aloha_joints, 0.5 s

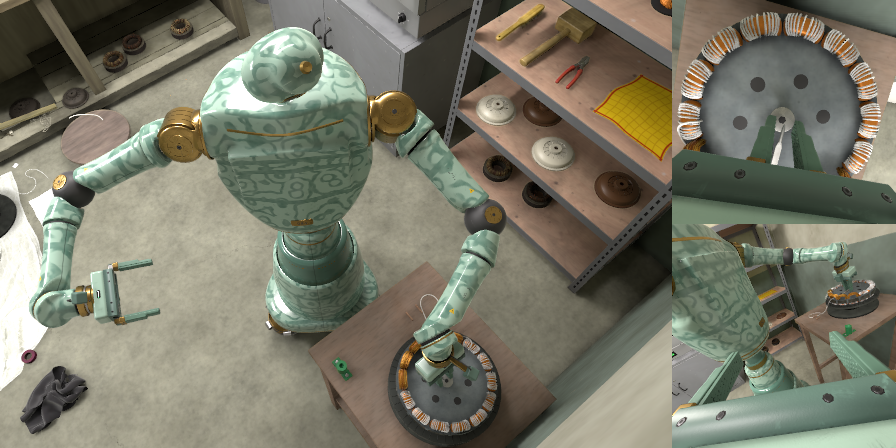R joints 24 72 -24 86 -70 122 -131, 350 -345 320, -22 96 -18, 97 20 -13, 110. L joints 68 42 -78 79 83 -92 -80, 564 324 121, 22 18 -96, 56 -83 -3, 21. Torso joints 402. Base. Camera 809 109 1380, -48 -1 -88, 6 100 -5
[1.184, 0.739, -1.361, 1.382, 1.444, -1.598, -1.388, 0.20, 0.424, 1.251, -0.427, 1.499, -1.230, 2.134, -2.282, 1.00, 0.402, 0.000, 0.000, 0.000]

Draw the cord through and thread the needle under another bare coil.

[1.173, 0.784, -1.382, 1.550, 1.448, -1.660, -1.242, 0.20, 0.425, 1.251, -0.428, 1.498, -1.231, 2.135, -2.282, 1.00, 0.403, 0.000, 0.000, 0.000]
